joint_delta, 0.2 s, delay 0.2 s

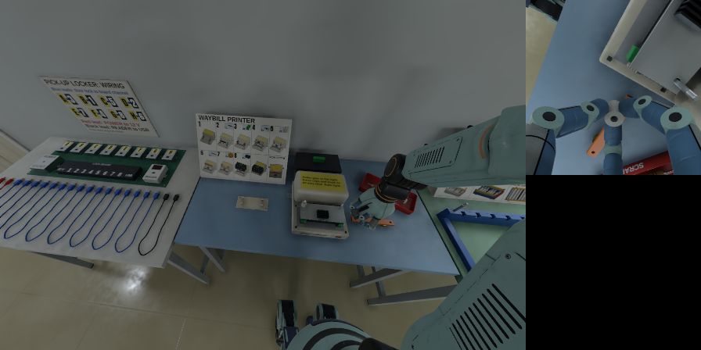R joints 16 11 125 4 36 -18, 347 -102 121, 0 0 -100, 100 -1 0, 12, tips 0 -14 146, 13 7 146, -12 7 146. Torso joints 250. Base. Camera 50 217 692, 63 6 -78, 9 -100 0

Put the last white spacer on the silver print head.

R421504415482580595488t500507497i490495495m509495495 B500500500
